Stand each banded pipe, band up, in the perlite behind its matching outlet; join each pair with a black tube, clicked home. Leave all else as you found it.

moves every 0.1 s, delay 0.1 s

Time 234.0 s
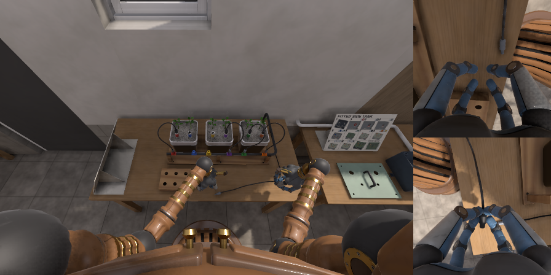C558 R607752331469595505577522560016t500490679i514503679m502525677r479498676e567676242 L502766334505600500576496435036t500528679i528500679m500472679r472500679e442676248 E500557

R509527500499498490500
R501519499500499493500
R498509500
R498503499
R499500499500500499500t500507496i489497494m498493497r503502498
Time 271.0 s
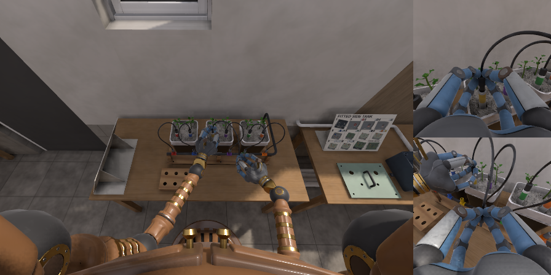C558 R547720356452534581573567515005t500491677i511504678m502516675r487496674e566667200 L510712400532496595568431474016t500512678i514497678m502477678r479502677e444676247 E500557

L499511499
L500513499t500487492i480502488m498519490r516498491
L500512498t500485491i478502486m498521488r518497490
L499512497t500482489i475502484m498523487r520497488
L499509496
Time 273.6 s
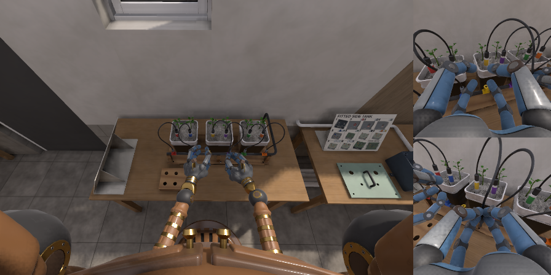C558 R531721359468530590578563507005t500491677i510504678m502516675r487496674e561666198 L493715363525517595570428494041t500530679i530500679m500470679r469500679e445668202 E500557

R482501504504504498500e523504511 L480500492496499501500
R488502504503502500500i464496470e530505514 L487501496498499501500
R489502504503501501500e525505516 L488501496498500501500
R489501504504501501500e517504515 L487500495498500501500
R488501503504501500500e510504514 L486500495498500501500
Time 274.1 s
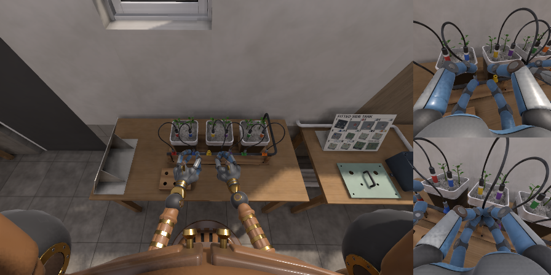C558 R521721362477523595581559505005t500491677i510504677m502516675r487496674e570668204 L481715357523525594571429501041t500530679i530500679m500470679r470500679e441664195 E500557

R487500504503502500500 L486500494497500501500
R484503507504501503500e504506519 L480500493496500502500
R480506512507501506500e506509531 L469501492493500503500
R475507517509500508500e499510538 L461500492491500504500
R477511521509500509500e492510542 L455500492488500505500
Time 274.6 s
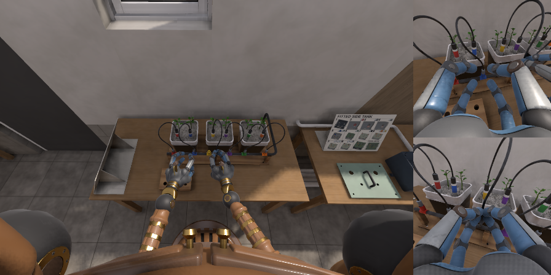C558 R513723366479513597578562509005t500491677i510504677m502516675r487496674e574671215 L470716353523533591573432507041t500530679i530500679m500470679r470500679e436662191 E500557

R482514524508501510500 L449501491485499505500
R488515520505501507500 L446501490484499505500
R494513513503501503500 L447501489484499504500
R499509505 L457500490487499503500
R501505500 L469499491490500502500
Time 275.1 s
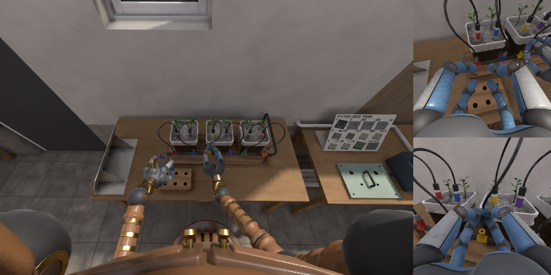C558 R505729376479498598569571516005t500491677i510504677m502516675r487496674e568675234 L443717347518558579578443524041t500530679i530500679m500470679r470500679e431661188 E500557

L483499494
R501501499
hold
hold
hold
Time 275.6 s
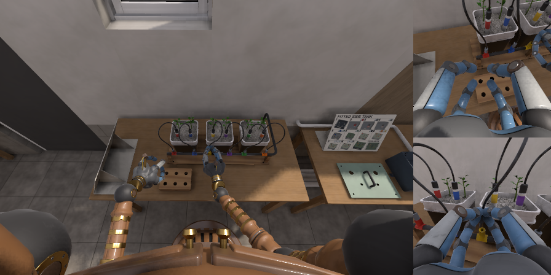C558 R505731377480498598569571516005t500491677i510504677m502516675r486496674e567675236 L434718345518565574579446529041t500530679i530500679m500470679r470500679e429661190 E500557

hold
hold
R502499498
hold
hold
hold
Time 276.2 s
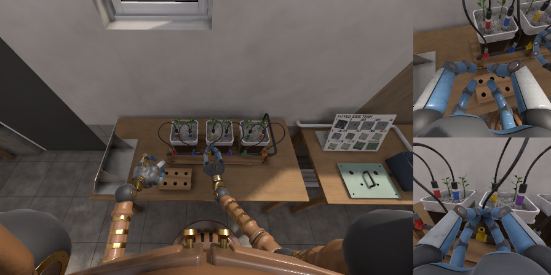C558 R505731377480498598569571516005t500491677i510504677m502516675r486495674e568675235 L434718345517565574579446529041t500530679i530500679m500470679r470500679e429661190 E500557

R500503500502500497500
R500507501504500495500
R500509501504500494500
R499510501503500495500
R500511500502500497500
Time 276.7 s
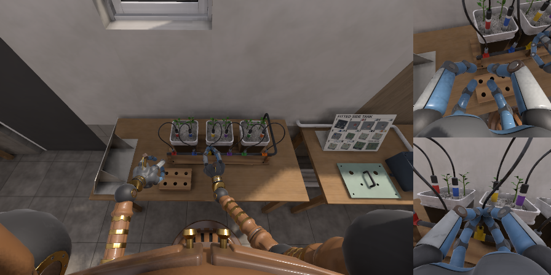C558 R505734377479495598574564519005t500491677i510504677m502516675r486495674e566676239 L434718345517565574579446529041t500530679i530500679m500470679r470500679e429661190 E500557

R500511499
R500511499
R500512499
R500513498
R501514497
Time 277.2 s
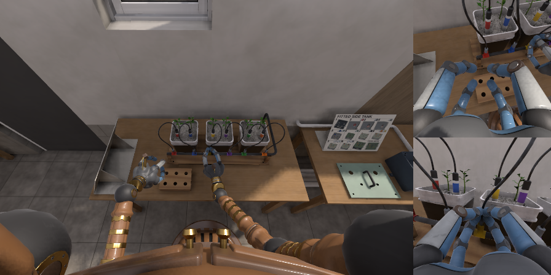C558 R504738378479492597575563521005t500490678i510503677m503515675r487495674e563676244 L434718346517565574579446529041t500530679i530500679m500470679r470500679e429661191 E500557

R502513496
R502513495m497470478
R502512495
hold
R502508496
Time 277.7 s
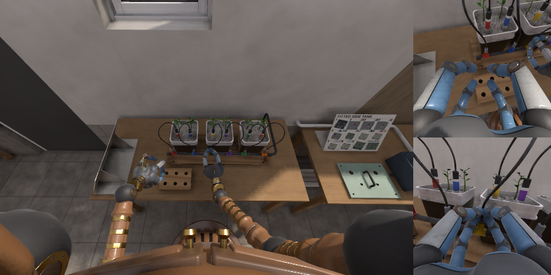C558 R505739377479491597575563521005t500490678i510503677m503515675r487495674e562676244 L434718345517565574579446529041t500530679i530500679m500470679r470500679e429661190 E500557

hold
hold
R501507496t500522484i469497475m497474481r525504482 L483500486496498503500e497495492
R501505496t500504493i489497489m497491492r508504493 L467501472492496506500e499490484
R502503495t500486499i515497499m497512501r486504502 L461501466490493507500e505490483
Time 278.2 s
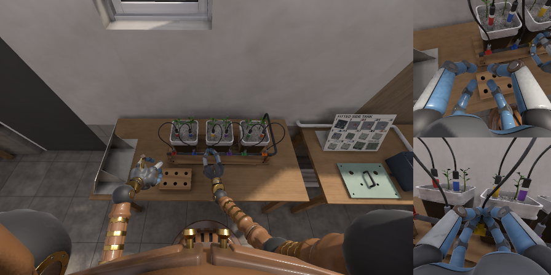C558 R505739377479492597575563521005t500490678i510503677m502515675r487495674e562676244 L429718341514569571580450533041t500530679i530500679m500470679r470500679e429661189 E500557

R502501493t500481501i524498502m498520504r478504505 L460501466488491509500e511494487
R503498486t500479503i527498504m497522506r478504506 L459500467486491509500e510498495
R504492480t500486503i516500504m499514504r487502504 L459500469484493508500e505502502
R503491474499499499500t500493501m500505501r496502501 L457500471482496505500e497507512
R498490474498497497500t500498500i500501500 L455501473482498502500e490511519
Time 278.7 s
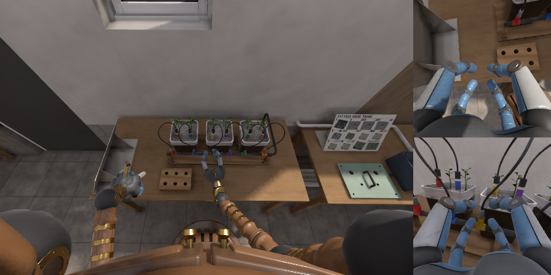C558 R506738370479494598575563520050t500466679i536500679m500536679r465499679e566676238 L406719323495585553580472553041t500530679i530500679m500470679r470500679e432658183 E500557

R488488479495493495500i499500500m500499500 L452502475482501500500e486512524
R478487486493489493500 L451503477484504497500e484513527
R474486491493487492500 L451503479488506495500e485511526
R473485493492485491500 L452504480491507495500e486509523
R473484494492484491500 L451503482495506496500e487507522
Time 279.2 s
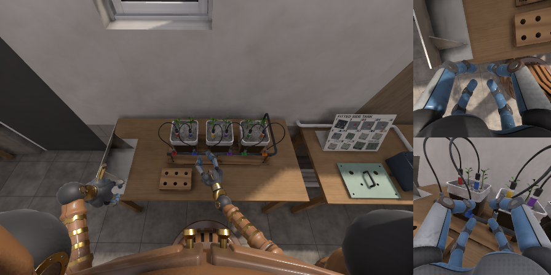C558 R496732361463509592578556526050t500465679i535500679m500535679r465500679e575673225 L380721309501596529583483553041t500530679i530500679m500470679r470500679e425663194 E500557

R473485493492484491500 L450503486499505496500e488507521
R471484493491485491500 L449504490e488508523
R470484493491486490500 L450504494501502500500e487507524
R470484493492487489500e480501496 L457503496499501501500e486505522
R470484493492488489500e484502504 L466502497498500502500
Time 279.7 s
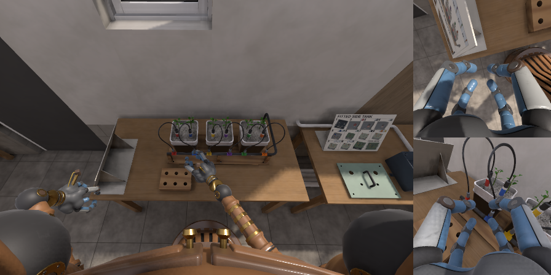C558 R479724357443531576579547540050t500465679i535500679m500535679r465500679e572672219 L353723304509596528585478547041t500530679i530500679m500470679r470500679e418667207 E500557

R470485494491489488500 L481501499498499503500
R470485495490490486500 L493499499
R469485495490491485500 L499498499
R469485496491492485500
R468486496491492485500
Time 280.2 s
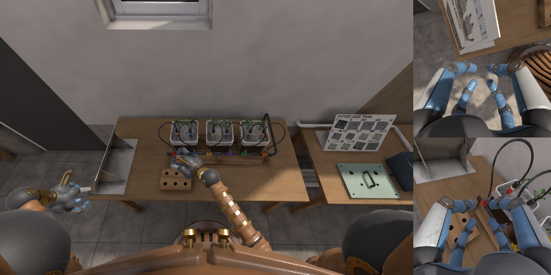C558 R462717353442558558581533548050t500465679i535500679m500535679r465500679e563674226 L346724303507596525586481548041t500530679i530500679m500470679r470500679e414668212 E500557

R467487496490492485500
R466487497490491485500
R466487497490490486500
R466487496490490486500
R466487496490489487500 L501499499
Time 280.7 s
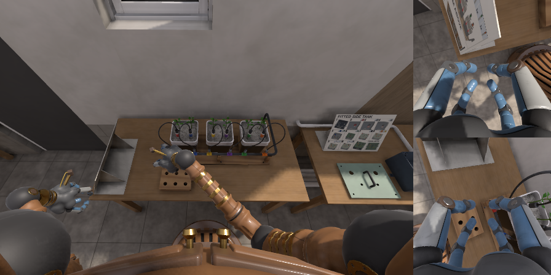C558 R444712351454580538580520556050t500465679i535500679m500535679r465500679e554675253 L346724303507597525586481548041t500530679i530500679m500470679r470500679e414668212 E500557

R466487496490488488500
R467487495490488489500
R473488495492490491500
R480490496494492493500
R490494497496495496500
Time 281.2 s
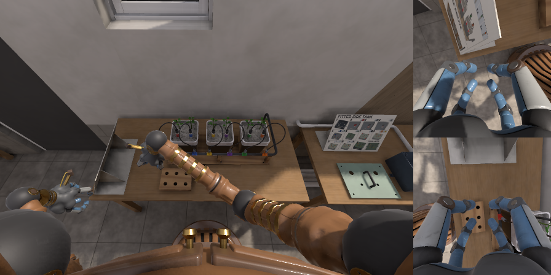C558 R428706348467593517572512569050t500465679i535500679m500535679r465500679e539667281 L346724303507597525586482548041t500530679i530500679m500470679r470500679e415668211 E500557

R497497498
hold
hold
hold
hold
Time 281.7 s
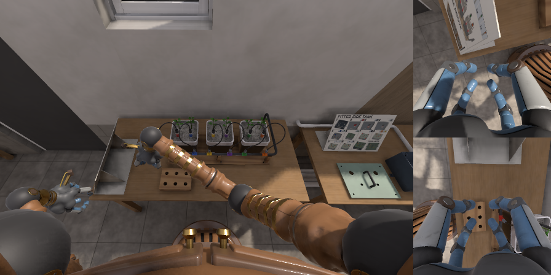C558 R426705348469594514570512570050t500465679i535500679m500535679r465500679e535664286 L346724303507597525586481548041t500530679i530500679m500470679r470500679e415668211 E500557

R501500499
R501501499 L502499499
hold
hold
hold
B500502500
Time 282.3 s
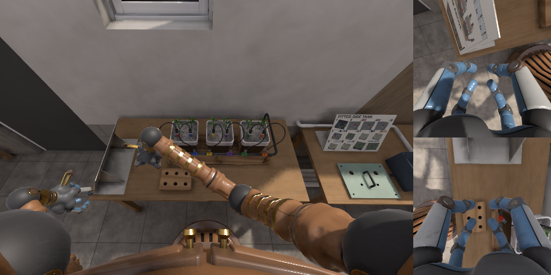C558 R426706348469594514570513570050t500465679i535500679m500535679r465500679e535664286 L346724303507597525586481548041t500530679i530500679m500470679r470500679e415668211 E500557

B499508500
B497516500
B495524499
B494532499
B493539500
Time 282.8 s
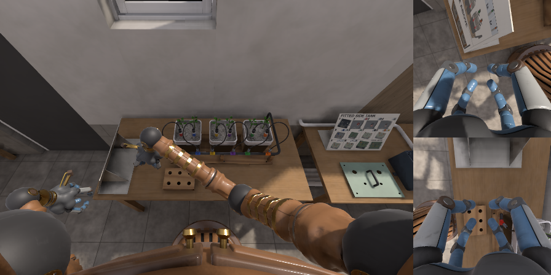C558 R425706348469594514570513570050t500465679i535500679m500535679r465500679e535664286 L345724302506597525586482548041t500530679i530500679m500470679r470500679e415668211 E500557

B492545500
B491548499
B490551499
B490552499
B491551499
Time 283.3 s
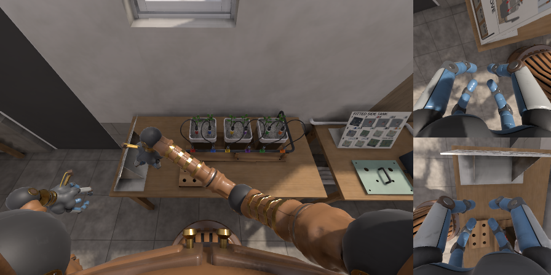C558 R426706348469594514570513570050t500465679i535500679m500535679r465500679e538664287 L346724303507597525586481548041t500530679i530500679m500470679r470500679e418668212 E500557

B491549499
R502499500 B492546500
B493541500
B494535500
B495528499
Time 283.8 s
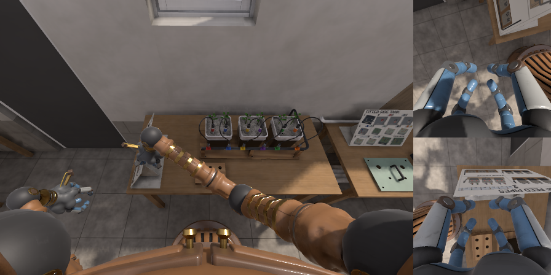C558 R427706348469594514570512570050t500465679i535500679m500535679r465500679e538664287 L347724303507596525586481548041t500530679i530500679m500470679r470500679e418668212 E500557

B496520499
B498511500
hold
hold
hold
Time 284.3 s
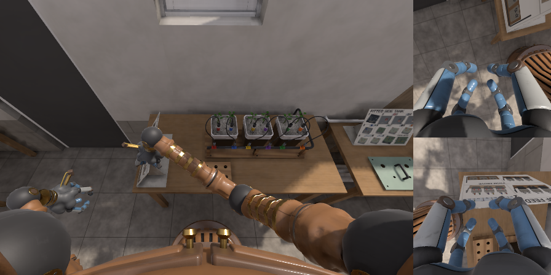C558 R427706348469594514570512570050t500465679i535500679m500535679r465500679e536664286 L347724303507596525586481548041t500530679i530500679m500470679r470500679e416668211 E500557

hold
hold
R500498513 L499499499498500499500
R502497529 L500498500496501498500
R503495544 L500498501495501495500
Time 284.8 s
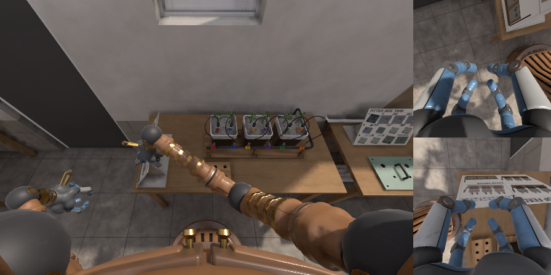C558 R426705353469594514570512570050t500465679i535500679m500535679r465500679e535663288 L346724303508597523585481549041t500530679i530500679m500470679r470500679e414668212 E500557

R503496551 L500498501496500494500
R502495553 L501498499500500497500
R502497549 L503498497505500502500
R502503538 L504497495505499505500
R502509526 L505497496503500506500
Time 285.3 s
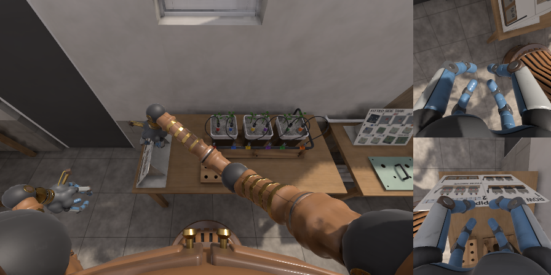C558 R427705379470594513570513570050t500465679i535500679m500535679r465500679e530653302 L346723302511597523585479548041t500530679i530500679m500470679r470500679e413668214 E500557

R501511513 L504498497502500504500e509501497
R501509504
hold
R501501498
hold
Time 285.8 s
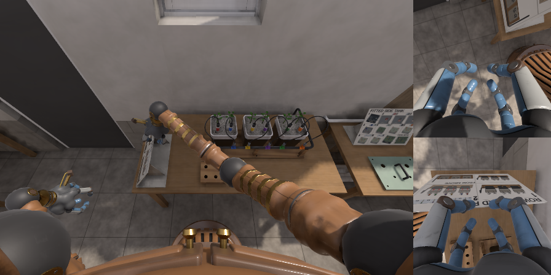C558 R427709385469594514570513570050t500465679i535500679m500535679r465500679e527650307 L347723302507596525586481548041t500530679i530500679m500470679r470500679e417669212 E500557

hold
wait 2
L502499499
R502498499
hold
hold
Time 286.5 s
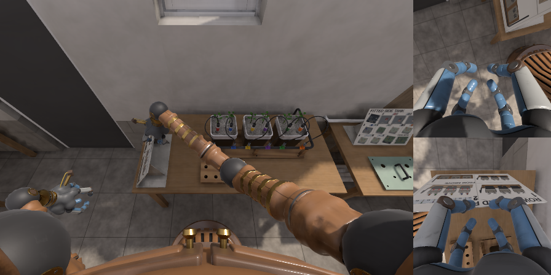C558 R427709385469594514570513570050t500465679i535500679m500535679r465500679e528650306 L347723302507596525586481548041t500530679i530500679m500470679r470500679e417669212 E500557

R501499498
hold
R500501498t500504500i494500500m500495500r505500500
R497506498
R493512497t500504500i494500500m500495500r506500500
R490517498t500504501i494500500m500495500r506500500
R488520498t500504501i494500500m500495500r506500500
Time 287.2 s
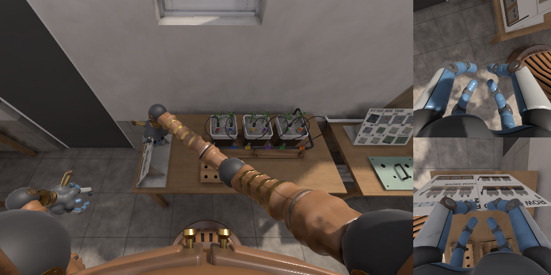C558 R424713384469594514570513570041t500469679i529500679m500530679r470500679e526650306 L347723302507597525586481548041t500530679i530500679m500470679r470500679e417669212 E500557

R487521498t500505500i494500500m500495500r506500500
R489517498t500506499i494500499m500494499r506500499
R493510499t500506500i494500500m500494500r506500500
R498505499t500505500i494500500m500495500r506500500 L502498498
Rt500505500i494500500m500495500r505500500
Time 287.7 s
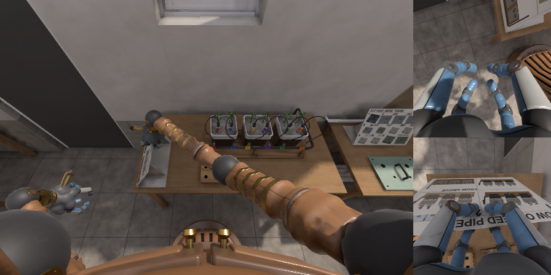C558 R419723384469594514570512570025t500478679i521500679m500522679r479500679e521646307 L347723302507596525586481548041t500530679i530500679m500470679r470500679e417669212 E500557

Rt500506500i494500500m500494500r506500500
R501499499t500505500i494500500m500495500r506500500
Rt500505500i494500500m500494500r506500500
Rt500506500i493500499m500494500r502500499
Rt500506500i498500499m500499500
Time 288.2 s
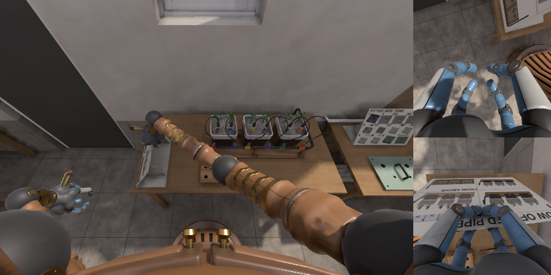C558 R418723384469594514570513570011t500485679i513500680m499516680r485500680e520646307 L347723302507596525586481548041t500530679i530500679m500470679r470500679e417668212 E500557

Rt500501499i496500498m501496498r505499498
Rt500510492i481500488m502481488r521499488 L501499499
Rt500520485i467500476m502466476r535499476
Rt500527480i459501466m501460468r541499467
Ri460501467r540499468
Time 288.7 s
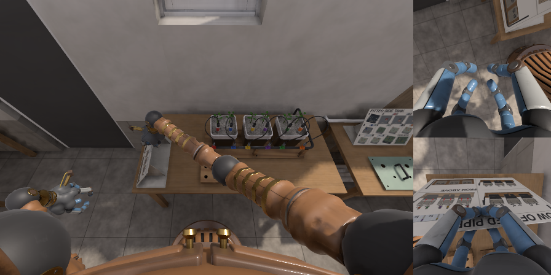C558 R418723384469594514570513570004t500489678i510499679m499512678r488501679e520646307 L347723302507597525586481548041t500530679i530500679m500470679r470500679e417668212 E500557

Rt500523484i463501471m502465473r536499472
Rt500517489i470502479m502473481r529499480
Ri471502479
Rr529498480
Rm503473481
R496496499
R488492499
R482489499
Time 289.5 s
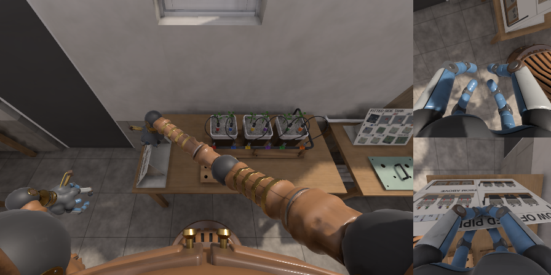C558 R417722384469594514570513570003t500489677i510499679m499512678r488501679e520646307 L347723302507596525586481548041t500530679i530500679m500470679r470500679e417668212 E500557

R480488498
R482486498t500520486i467502475m503469477r532498476
R486482498t500519488i468502477m503471479r531498478
R494477498500499500500t500521486i465502473m503468476r534498475e495490508
R502474495500497500500t500524483i462503469m502465472r537498471
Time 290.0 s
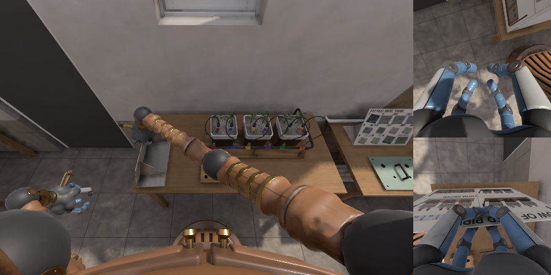C558 R408715383469594514570512570003t500489678i510499679m499511678r489501678e512639310 L347723302507596525586481548041t500530679i530500679m500470679r470500679e418668212 E500557

R512477491500493500500t500525482i460503467m502463471r538498470
R521484486500488500500r538497470
R528489482500484500500
R532492479499481500500
R533494477499480500500
